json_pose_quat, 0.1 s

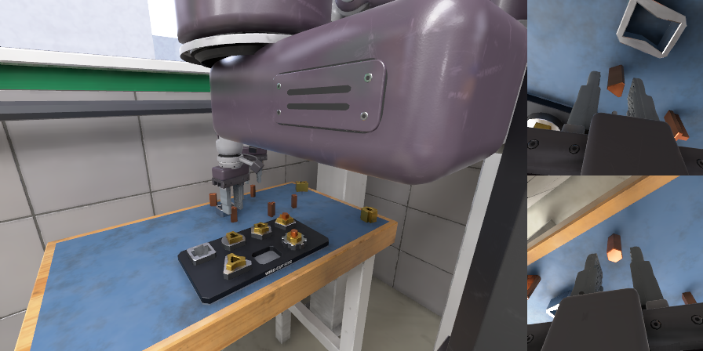R 559 -117 867, 0 0 -100, -34 -94 0, 33. L 429 34 848, 0 0 -100, 22 -98 0, 33. Base. Camera -139 320 1134, 78 -55 -29, -57 -82 -1
{"right": {"position": [0.559, -0.117, 0.867], "rotation": [0.002, -0.985, 0.171, 0.000], "gripper": 0.033}, "left": {"position": [0.429, 0.034, 0.848], "rotation": [0.002, -0.994, -0.109, -0.001], "gripper": 0.033}, "base": [0.000, 0.000, 0.000]}

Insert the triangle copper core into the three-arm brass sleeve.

{"left": {"position": [0.430, 0.034, 0.848], "rotation": [-0.002, -0.994, -0.109, -0.003], "gripper": 0.025}}
